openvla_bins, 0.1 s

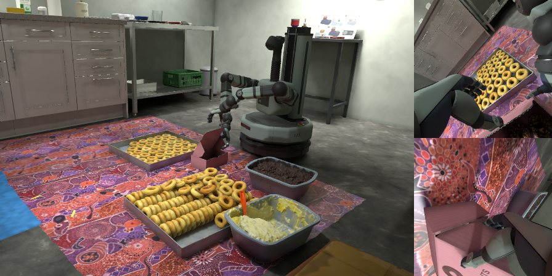R 83 44 2153, -72 63 -28, 69 62 -37, 65, tips 13 0 106, 18 79 106, 3 76 105, -10 80 102. L 54 -99 2059, -13 90 42, 81 34 -47, 60, tips 13 -3 105, 18 -75 106, 3 -75 105, -11 -76 102. Base. Camera 834, 4 -95 -31

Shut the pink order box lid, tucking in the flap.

128 128 128 128 128 128 160 128 128 128 128 128 128 128 128 128 128 128 128 126 132 142 121 138 125 201 128 128 128 128 128 128 128 128 128 128 128 128 128 128 128
